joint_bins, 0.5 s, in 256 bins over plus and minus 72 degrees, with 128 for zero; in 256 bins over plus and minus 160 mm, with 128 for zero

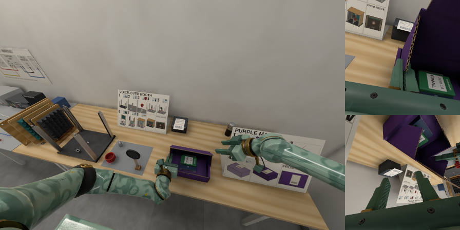R joints 59 52 -80 108 76 -44 9, 479 -137 248, 40 56 -73, -85 53 -6, 50. L joints 36 24 -96 86 -18 -87 139, 460 107 110, 96 1 -29, 1 -100 1, 2. Torso joints 487. Base. Camera 109 18 733, 74 16 -66, 22 -98 0

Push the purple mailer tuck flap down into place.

130 110 128 116 157 132 58 115 128 128 128 128 128 128 128 0 128 128 128 128
